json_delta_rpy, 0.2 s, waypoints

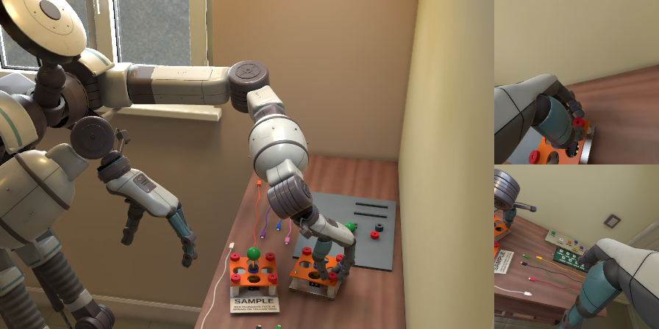R 618 -331 319, 0 0 -100, 100 0 0, 119, tips 21 -14 152, 30 130 154, 6 130 155. L 879 54 78, 0 0 -100, -75 -67 0, 14, tips 21 -37 153, 34 -74 155, 9 -71 154. Base. Camera 1216 -1279 1059, -35 82 -45, 92 40 1

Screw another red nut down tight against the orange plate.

{"right": {"position": {"x": -0.2, "y": 0.1, "z": 0.3}}, "left": {"position": {"x": 0.0, "y": 0.0, "z": -3.0}, "grip": 0.00, "thumb": {"thumb_x": 1.2, "thumb_y": -10.0, "thumb_z": -2.4}, "index": {"index_x": -1.8, "index_y": 8.9, "index_z": -2.9}, "middle": {"middle_x": -0.4, "middle_y": 3.2, "middle_z": -1.4}}}
